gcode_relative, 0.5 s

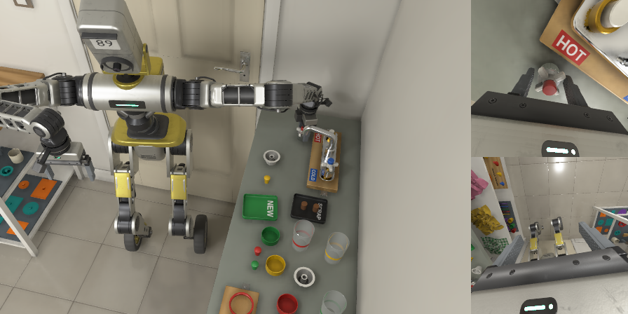R 388 -111 258, 0 0 -100, 0 -100 0, 110. L -48 626 30, 0 -1 -100, 98 18 0, 58. Camera 1116 371 1190, -66 -1 -75, -3 100 2

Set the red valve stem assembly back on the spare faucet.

T2 G91 G1 X0.7 Y-0.3 Z-4.4 A0.0 B0.0 C0.0 S18.4
